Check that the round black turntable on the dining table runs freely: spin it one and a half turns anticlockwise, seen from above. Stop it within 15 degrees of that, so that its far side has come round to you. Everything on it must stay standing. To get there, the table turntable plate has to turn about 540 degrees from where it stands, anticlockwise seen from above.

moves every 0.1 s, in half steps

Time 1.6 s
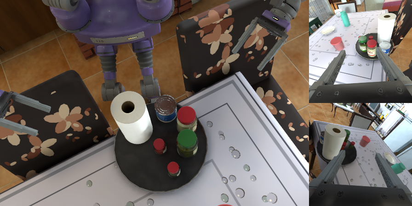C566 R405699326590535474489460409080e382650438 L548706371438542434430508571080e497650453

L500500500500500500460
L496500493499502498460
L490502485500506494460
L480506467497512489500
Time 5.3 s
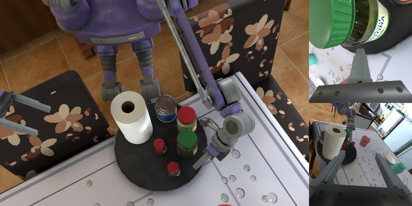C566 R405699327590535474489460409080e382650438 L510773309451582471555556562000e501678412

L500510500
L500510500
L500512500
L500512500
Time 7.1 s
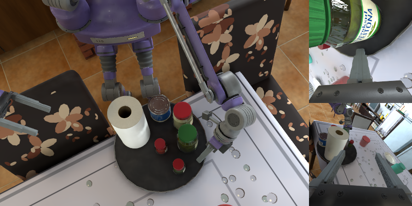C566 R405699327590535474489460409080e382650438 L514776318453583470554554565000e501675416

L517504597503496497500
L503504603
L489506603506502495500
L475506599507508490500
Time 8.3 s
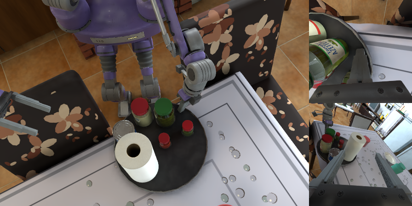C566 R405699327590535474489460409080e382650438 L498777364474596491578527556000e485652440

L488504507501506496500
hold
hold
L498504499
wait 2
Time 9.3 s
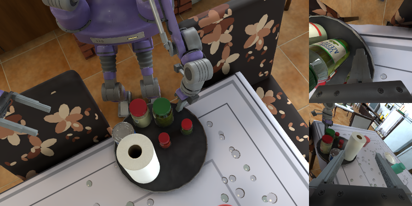C566 R405699326590535474489460409080e382650438 L498775363473596490578528556000e485652441

L538464471493486517500
L556464464490480520500
L570480452489478522500
L576500441489480522500
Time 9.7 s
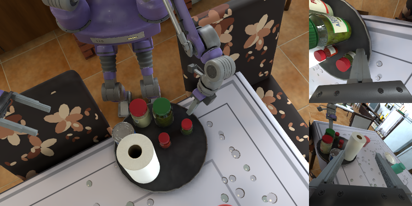C566 R405699327590535474489460409080e382650438 L509768356462590480565542564000e490654439

L559508421491484518500
L532506405490488512500
L503500397494492507500
L485494395496496505500
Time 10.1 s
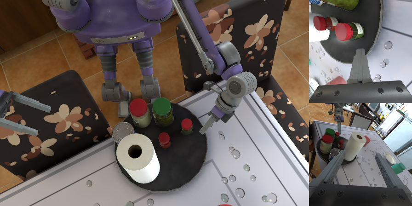C566 R405699327590535474489460409080e382650438 L516769336455584471554552566000e498663427

L480504396497500503500
L484518406497504503500
L488528428498504501500
L491532452498504501500
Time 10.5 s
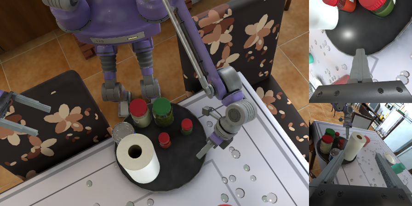C566 R405699326590535474489460409080e382650438 L513772317452583471554554565000e500674416

L493526473
L497518489
L504510507
L511504526501498498500
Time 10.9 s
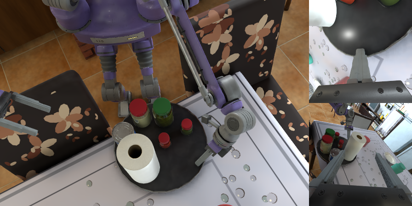C566 R405699327590535474489460409080e382650438 L512776313451582471554555564000e501678413

L518504551501496498500
L520504573501494498500
L517504592503496497500
L507504604506498495500
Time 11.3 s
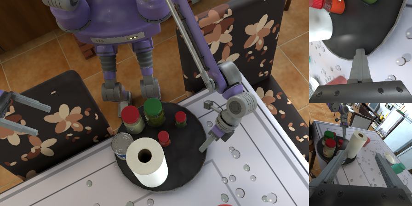C566 R405699327590535474489460409080e382650438 L516776328454583469553554566000e501670421

L491506608506504493500
L475506607507508490500
L459506605511514484500
L447506597512520481500
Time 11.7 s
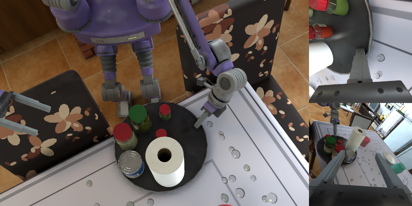C566 R405699327590535474489460409080e382650438 L512776350459588476560546565000e495659431

L441508581513524477500
L441508566514524475500
L438508555511526476500
L436508548509528478500
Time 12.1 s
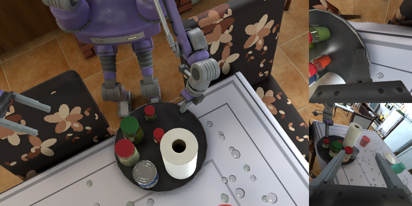C566 R405699327590535474489460409080e382650438 L499776364472595490577529556000e485652440

L425508543506530481500
L412506537504528487500
L400506527503518497500
L394506513500504506500
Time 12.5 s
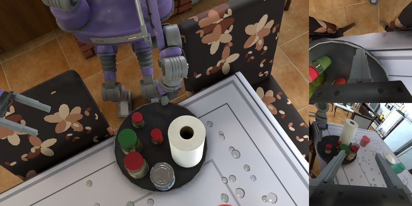C566 R405699327590535474489460409080e382650438 L481777372481598497589519542000e479649446

L399504497497488516500
L410504486496478522500
L425502480495472524500
L435502475493470523500
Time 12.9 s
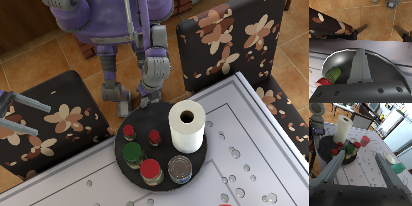C566 R405699327590535474489460409080e382650438 L462776369469595490579532553000e477649447

L444502471494470521500
L451502469493470517500
L459502469494470513500
L467502471497472510500
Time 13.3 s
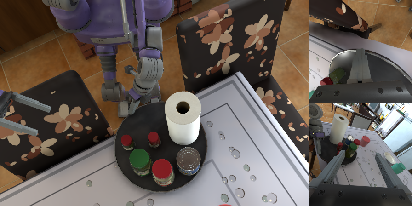C566 R405699327590535474489460409080e382650438 L451776362461589476561544566000e476650445

L474504474498476506500
L480504477499480502500
L486502483500484500500
L491502489500488500500
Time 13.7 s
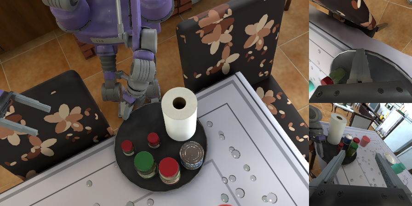C566 R405699327590535474489460409080e382650438 L447776357463588470550546574000e475650443

L494504492500492500500
L495504494502494501500
hold
hold
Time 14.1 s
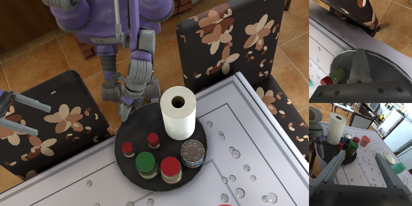C566 R405699327590535474489460409080e382650438 L445776356465588468545546577000e475650443

hold
L503498505500502500500
L504494507500506500500
L505488510500508500500
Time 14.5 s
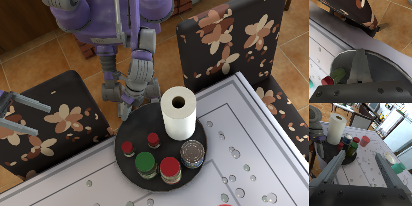C566 R405699326590535474489460409080e382650438 L446775357464588469547546575000e475650444

L510482515500512500500
L516474523500518500500
L523466530501524496500
L531460536504530493500
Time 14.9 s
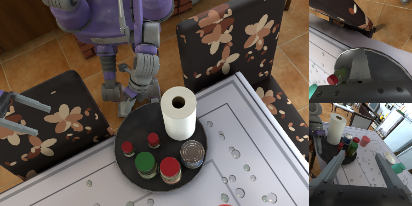C566 R405699326590535474489460409080e382650438 L450769362461589476559544568000e476648450

L540458543508534488500
L548460543509534484500
L552466542508532481500
L560472543506530479500
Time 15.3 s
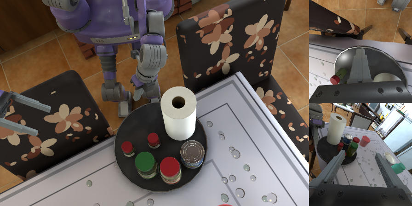C566 R405699326590535474489460409080e382650438 L461760371468594490579532553000e476645461

L571476542507528477500
L589484537506524479500
L602494528505516483500
L608502515503502490500
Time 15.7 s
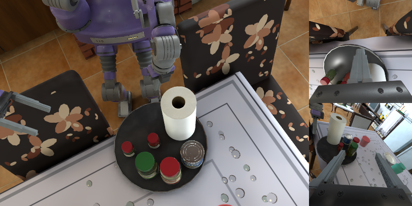C566 R405699327590535474489460409080e382650438 L481757378480598497589519541000e476644466

L608508500501490498500
L603512482498478508500
L599514469495472515500
L591516458492472521500
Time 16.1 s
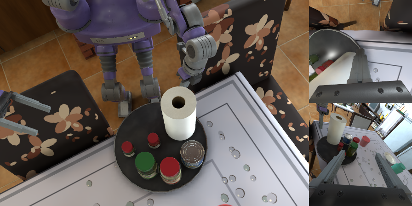C566 R405699327590535474489460409080e382650438 L503760374473596491579527554000e478646458

L582516447491474522500
L574516432489474524500
L564518417489476522500
L548520406491480518500
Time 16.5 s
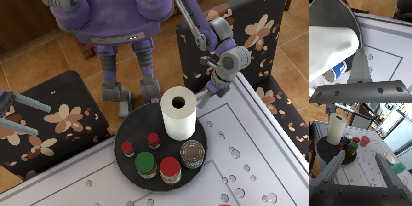C566 R405699327590535474489460409080e382650438 L516763361461590480564542564000e490652442

L530524398492486514500
L507530398493490510500
L489536403494492507500
L481536423494494505500
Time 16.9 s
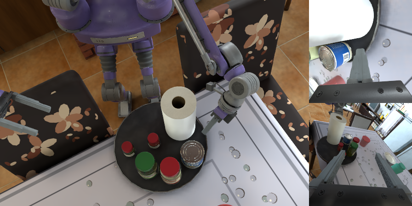C566 R405699326590535474489460409080e382650438 L518771337455585471554551567000e499663428

L484534449
L489528474
L495520490
L498510508
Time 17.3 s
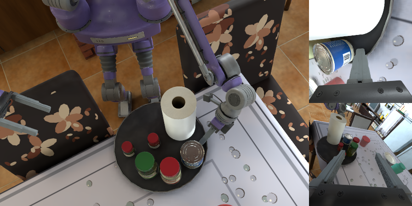C566 R405699327590535474489460409080e382650438 L516776332455584470553552567000e500668423

L497504524
L492504548502502499500
L486504569504506495500
L473504586507510490500
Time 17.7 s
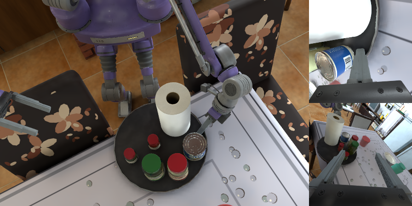C566 R405699327590535474489460409080e382650438 L514776343456586472556550566000e498663427

L460506593508514486500
L449506587511518482500
L444508577513522477500
L442508564514524475500
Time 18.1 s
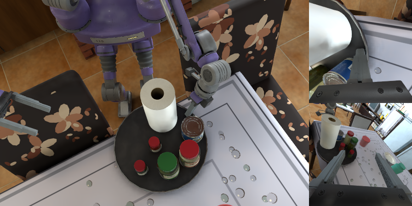C566 R405699327590535474489460409080e382650438 L505776359465592483569538562000e490655436

L441508553511526476500
L439508545509528478500
L432508540508528479500
L419506535506526487500
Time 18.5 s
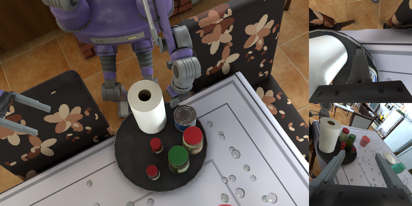C566 R405699327590535474489460409080e382650438 L492777369479598494585521549000e482650444

L409506527502522494500
L404506514499508504500
L408504502499494510500
L429504494498490514500
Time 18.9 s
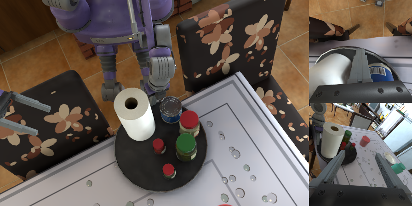C566 R405699327590535474489460409080e382650438 L470777371477597495587522544000e478649447

L452504492499490512500
L472504496499490510500
L482504497500494506500
hold
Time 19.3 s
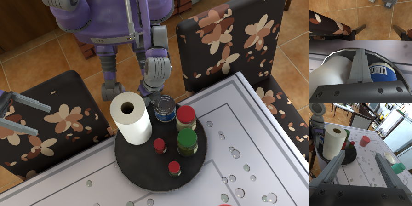C566 R405699327590535474489460409080e382650438 L465777370472596493583528549000e477649447

hold
L499504502500500500500
hold
hold
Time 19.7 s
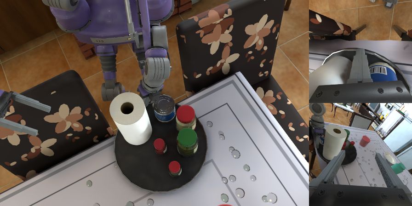C566 R405699327590535474489460409080e382650438 L465777370472596492583528549000e477649447

L503498505
L507492506501502498500
L513478512501506496500
L523460515502508492500
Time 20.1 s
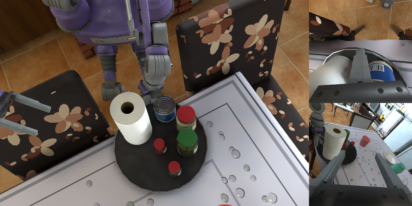C566 R405699326590535474489460409080e382650438 L467773372474596494584526547000e477648449

L541446523503512488500
L561440528503514488500
L579452527503508490500
L594472519500500494500
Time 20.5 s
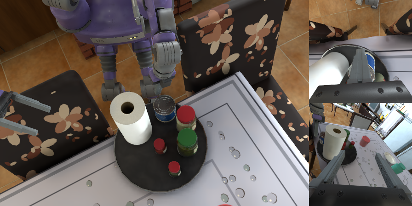C566 R405699327590535474489460409080e382650438 L481762377481598497589519541000e477645461

L599498502499488502500
L597518489498478508500
L591526473496474513500
L583522460494474519500
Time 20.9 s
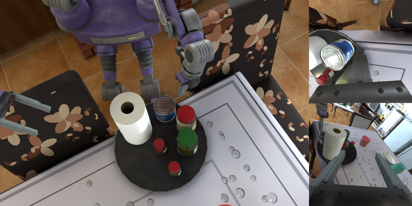C566 R405699327590535474489460409080e382650438 L501765373474596491580527554000e480647455

L575516449491474522500
L570510439489476522500
L564504425489478522500
L557498412490480520500
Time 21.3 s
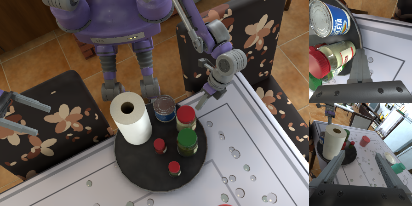C566 R405699327590535474489460409080e382650438 L516767359460589479563543564000e491653441

L547494405491484516500
L534490399492488512500
L518492397493492508500
L504496395494494505500
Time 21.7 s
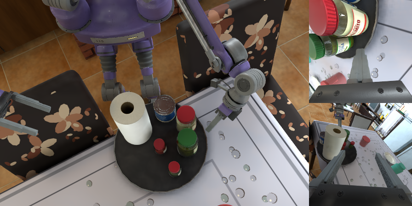C566 R405699327590535474489460409080e382650438 L522765337455584471554552567000e499662429

L489504397495498503500
L475510401497502503500
L462524410497504503500
L454534424497506503500
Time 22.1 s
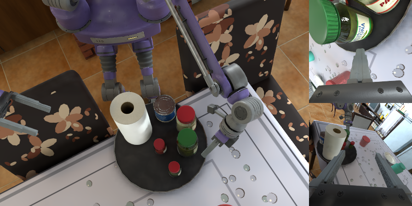C566 R405699326590535474489460409080e382650438 L517768318452583471554554565000e501672418

L458536444
L471534464498504501500
L482526482
L493518496
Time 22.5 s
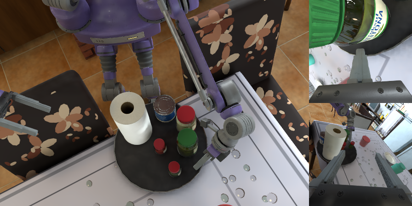C566 R405699326590535474489460409080e382650438 L510776309450582471555555563000e501680412

L504508509501498498500
L512504524
L521504548502496499500
L527504571502494499500
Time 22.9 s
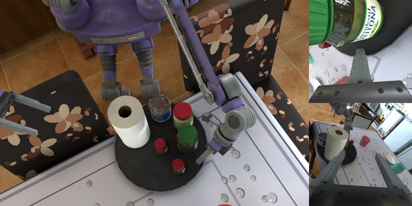C566 R405699326590535474489460409080e382650438 L514776316452583470554554564000e501677414

L525504593503494497500
L517504605503496497500
L501504611504500495500
L485506608506504493500
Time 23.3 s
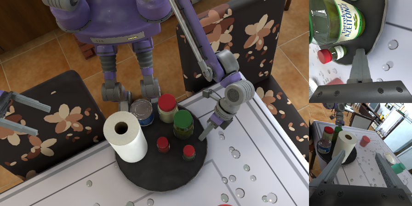C566 R405699327590535474489460409080e382650438 L516776338455584470554552566000e500666424

L468506607510510488500
L456506602511516482500
L444508590513522479500
L440508576513524477500
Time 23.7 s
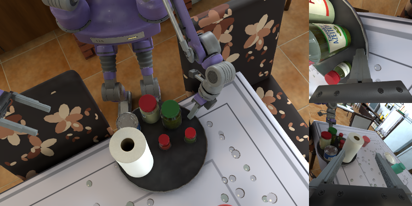C566 R405699327590535474489460409080e382650438 L506776358464592482568539562000e491656435

L438508561514526475500
L437508552512528474500
L430508546509530478500
L421506541505530483500
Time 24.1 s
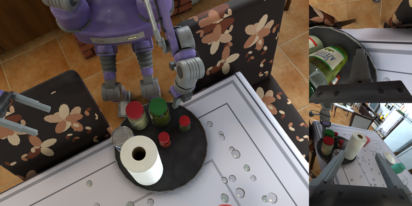C566 R405699327590535474489460409080e382650438 L492777369479598495585521548000e483651443

L407506531503522490500
L398506522502512501500
L396504505499498512500
L402504492496484520500
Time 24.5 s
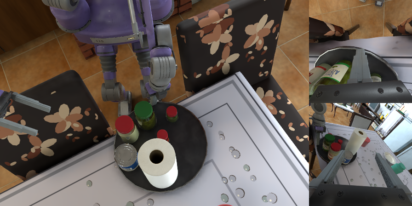C566 R405699327590535474489460409080e382650438 L470777371477597495586523545000e478649447

L416502482495474524500
L428502477495470524500
L439502472494470521500
L446502470492470519500
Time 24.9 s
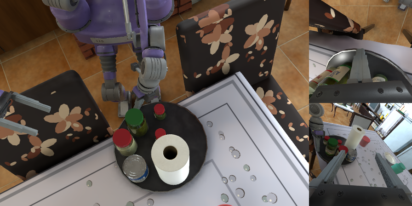C566 R405699327590535474489460409080e382650438 L457776367465593485572537558000e477649446

L453502468493468517500
L460502465494468513500
L466502467498472508500
L475504472499474504500
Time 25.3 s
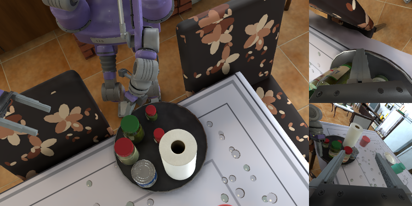C566 R405699327590535474489460409080e382650438 L448776359462588472552546572000e476650444

L482504476499478502500
L485502481500482500500
L490502485502486499500
L493504490502490499500
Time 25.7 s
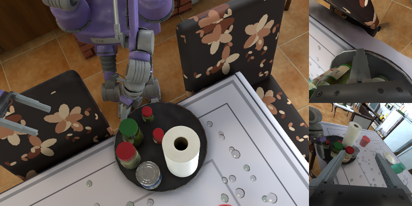C566 R405699327590535474489460409080e382650438 L445776355466588467543545578000e474650443

L496504493502492499500
hold
hold
L500504500
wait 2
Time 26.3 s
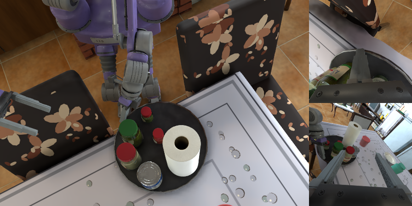C566 R405699327590535474489460409080e382650438 L444776354467589467541545579000e474651443

L499494502
L501480504
L500458515
L498438529
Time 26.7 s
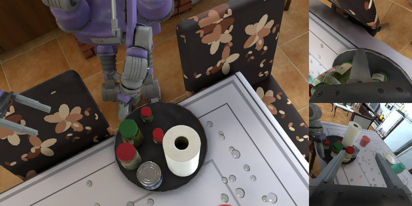C566 R405699326590535474489460409080e382650438 L444770356468589467541544580000e475649448

L495426544
L496422555500498500540
L496428555500498500540
L496440549500500500540
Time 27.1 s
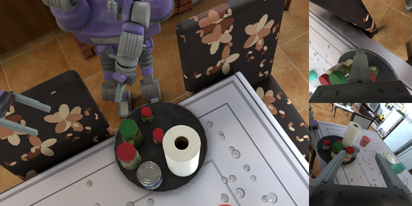C566 R405699327590535474489460409080e382650438 L443754367468589467541544580000e478644470

L498460535500500500540
L500478521500500500540
L500490508499500502540
L499496502499500502540
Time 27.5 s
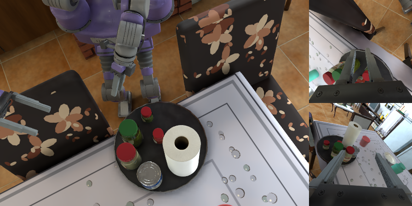C566 R405699327590535474489460409080e382650438 L443749371468589467541544580025e479644480

L500500500500500500540
L500500500500500500540
L500500500500500500526
hold
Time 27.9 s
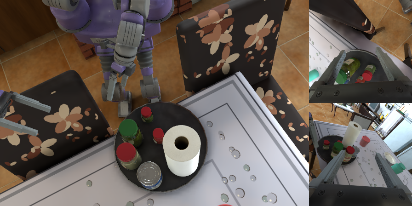C566 R405699327590535474489460409080e382650438 L443749371468589467541544580080e479644480

hold
hold
hold
hold
